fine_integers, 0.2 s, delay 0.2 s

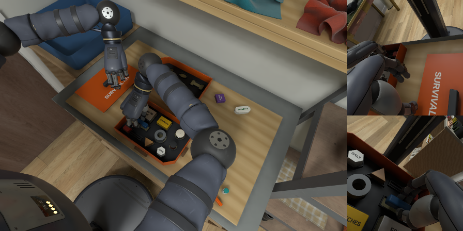R 427 30 53, -1 0 -100, -100 2 1, 13, tips 15 33 124, 24 60 126, 6 61 125, -10 42 56, -22 42 51. L 502 198 99, 0 0 -100, 77 63 0, 45, tips 15 -16 124, 24 -77 125, 7 -77 125, -10 -40 66, -22 -39 60. Base. Camera 254 -207 642, 40 22 -89, 56 -83 4
42658,2998,5309,21962,-22365,-28,1257,1475,3298,12420,2405,6005,12587,592,6105,12493,-992,4201,5640,-2168,4161,5147,50181,19803,9926,-13434,-28378,0,4515,1473,-1646,12441,2420,-7668,12533,655,-7653,12526,-982,-4033,6582,-2151,-3881,5973,0,0,0

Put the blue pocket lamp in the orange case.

42657,3017,4012,21659,-22444,-220,0,1601,4371,12088,2289,5340,12389,565,5689,12325,-1040,4153,5689,-2119,4118,5177,50155,19811,9901,-13432,-28377,3,4505,1459,-1659,12441,2422,-7631,12533,652,-7630,12520,-989,-4026,6550,-2129,-3883,5983,-1,0,-3
